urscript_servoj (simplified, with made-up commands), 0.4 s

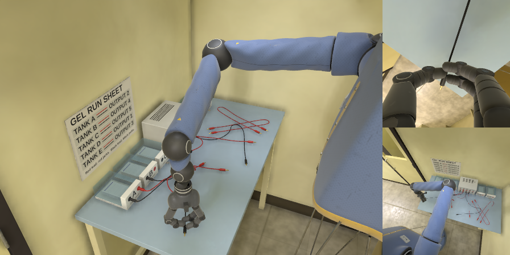R joints 84 -2 -111 99 -70 -9 -33, 557 210 80, 0 1 -100, -73 -68 0, 0, tips 0 -11 159, 15 1 158, -15 11 161. Torso joints 905. Base. Camera 136 843 1016, 43 -71 -55, -86 -51 -2
servoj([1.4649, -0.0263, -1.9413, 1.7357, -1.2175, -0.1651, -0.5692])
rq_move(255)
set_thumb([0.000, -0.011, 0.159])
set_index([0.015, 0.001, 0.158])
set_middle([-0.015, 0.011, 0.161])
set_torso([0.905])
set_base([0.000, 0.000, 0.0000])

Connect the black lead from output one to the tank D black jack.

servoj([1.4642, -0.0424, -1.9369, 1.7178, -1.2199, -0.1580, -0.5706])
set_thumb([0.000, -0.004, 0.155])
set_index([0.015, -0.001, 0.157])
set_middle([-0.015, 0.004, 0.157])
set_base([0.000, 0.000, 0.0002])
